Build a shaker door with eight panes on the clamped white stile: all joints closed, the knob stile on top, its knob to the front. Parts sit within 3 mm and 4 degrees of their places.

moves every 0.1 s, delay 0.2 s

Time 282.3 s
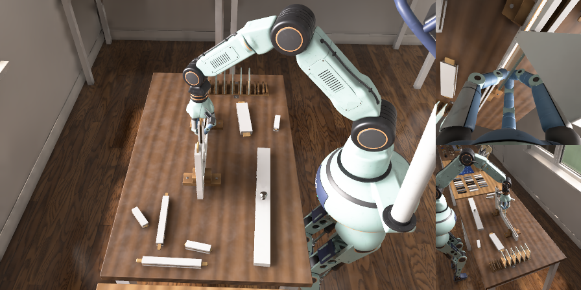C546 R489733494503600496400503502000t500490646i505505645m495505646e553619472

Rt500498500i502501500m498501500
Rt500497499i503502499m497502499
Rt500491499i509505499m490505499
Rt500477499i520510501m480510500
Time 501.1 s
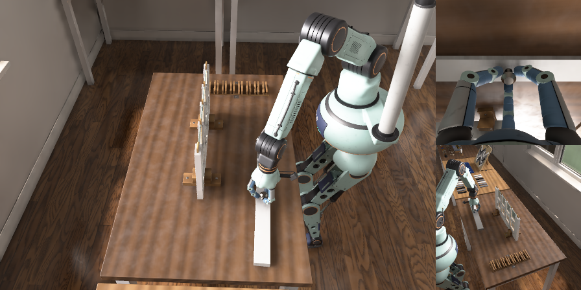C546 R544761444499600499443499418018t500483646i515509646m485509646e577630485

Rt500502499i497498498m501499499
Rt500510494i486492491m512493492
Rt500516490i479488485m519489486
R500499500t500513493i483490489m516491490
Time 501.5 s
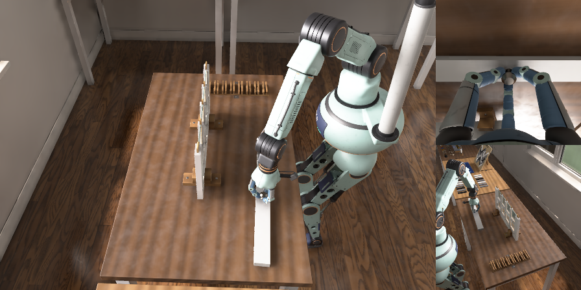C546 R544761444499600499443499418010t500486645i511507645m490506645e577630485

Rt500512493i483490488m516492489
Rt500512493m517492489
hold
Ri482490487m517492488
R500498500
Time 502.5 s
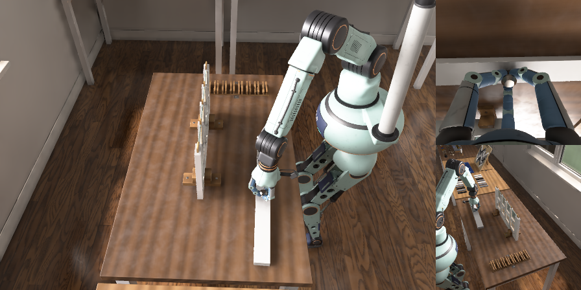C546 R544757444499600499443499418004t500490643i509505644m491505644e578628487

R500476500
R500478500
R500484500
Rt500510494i480489486m518492488
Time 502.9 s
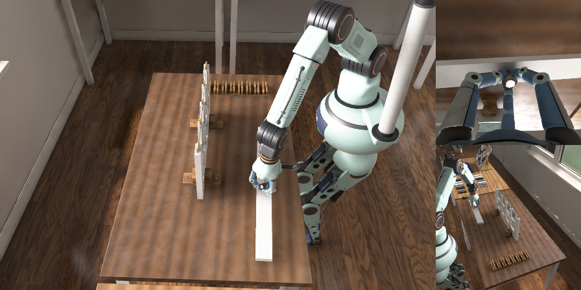C546 R544748444499600499443499418004t500490643i509505644m491505644e581622490

hold
hold
R500499500
hold
Ri479490485m519492488
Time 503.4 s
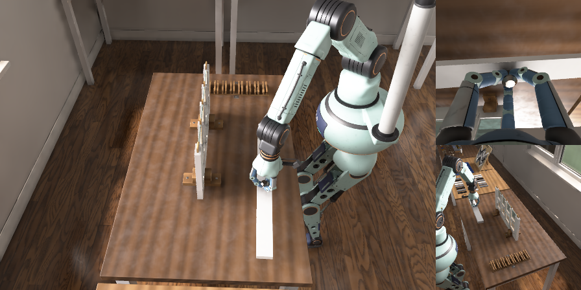C546 R544746444499600499443499418004t500490643i509505644m491505644e582621491

hold
hold
R500492500499501500500
R500485500498504501500
R500481501496508502500
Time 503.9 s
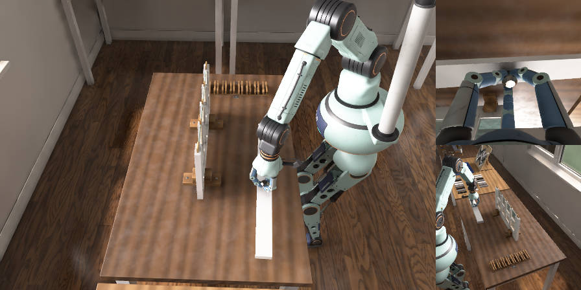C546 R544746444499600499443499418004t500490643i509506644m491505644e582620491

R500481501495512502500
R499479501493515502500
R499477502493516503500
R499477503493515503500
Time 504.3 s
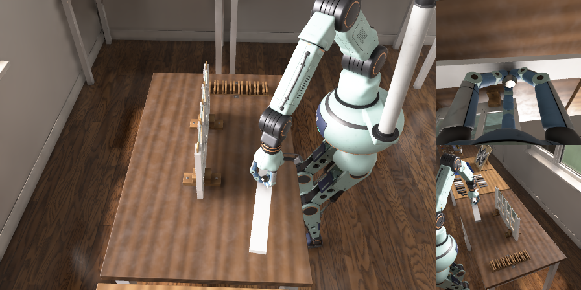C546 R544738444496600493432492427004t500491643i509506644m491505644e586614497

R499476503492515502500
R498476503491516502500
R498476503491515502500
R498476504491515502500t500510495i478490484m519493488
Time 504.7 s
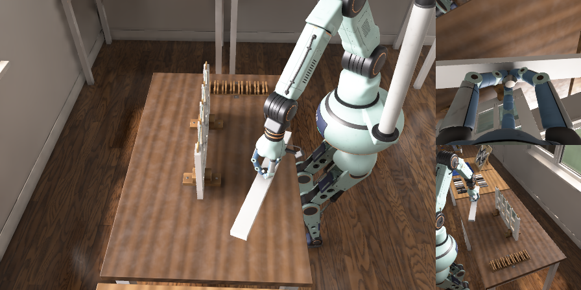C546 R543728445489598483418482446004t500491643i509506644m491505644e591607504

R499476504491515502500
R499475505491515502500
R498475505491515501500
R498477506491515501500
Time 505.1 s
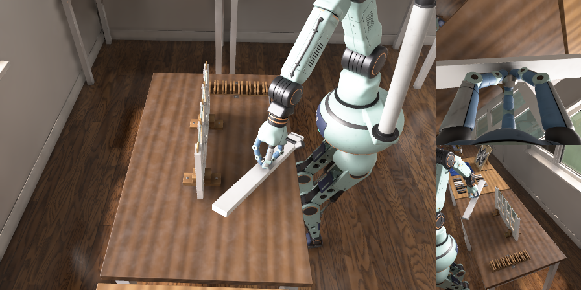C546 R542718446481594473408473470004t500491643i509506644m491505644e598601512

R498478506490515501500
R499478507490515501500t500509495m519494488
R498478508490515500500
R498479508490514500500
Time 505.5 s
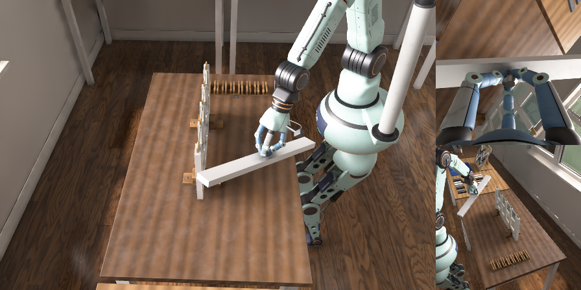C546 R541708449473589465405469496004t500491643i509506644m491505644e604596520

R498480508490514500500
R498480508490514500500t500508496i479490485
R497480509489514500500
R496481509489514501500
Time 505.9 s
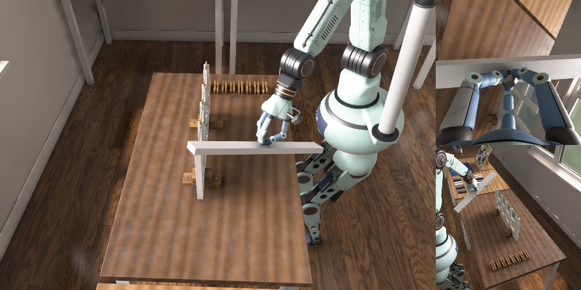C546 R540699452465584458407471521004t500491643i509506644m491505644e611593527

R496482509489514500500
R496483509489514499500
R495484509489514500500
R495486509488514500500
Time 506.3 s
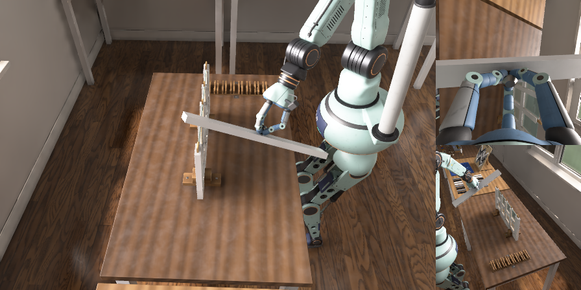C546 R538691456455576453414477545004t500491643i509506644m491506644e617591532

R495487509488514499500
R494489509488514499500t500507496i479490484m518495489
R493491507488513499500
R493492507488513499500
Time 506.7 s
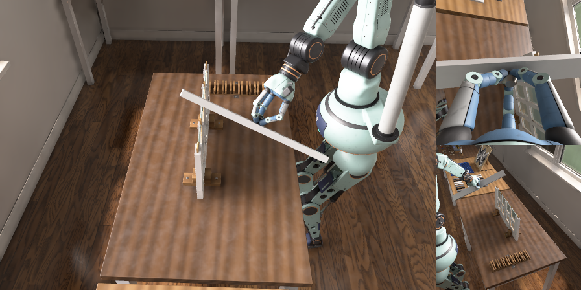C546 R535684460445567451427490568004t500491643i509506644m491506644e621590536

R491493508488513498500
R490496509488513498500t500508496i478490483m520494488
R489497508488514498500
R489498508488514498500
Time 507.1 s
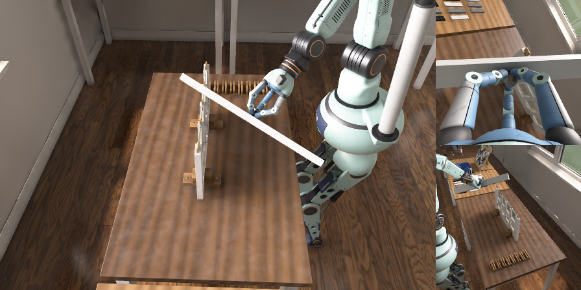C546 R531681462438561451440503580004t500491643i509506644m491506644e622590537

R489499509489514498500
R488500511489514499500
R486501512489514499500
R485502514489514499500
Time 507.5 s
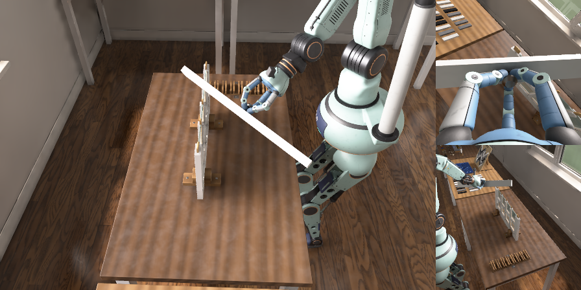C546 R526681466430555455459520589004t500491643i509506644m491506644e621590536

R484502516489515500500
R483501518490515502500
R481501520491515503500t500507497i477490483
R480501522491515505500
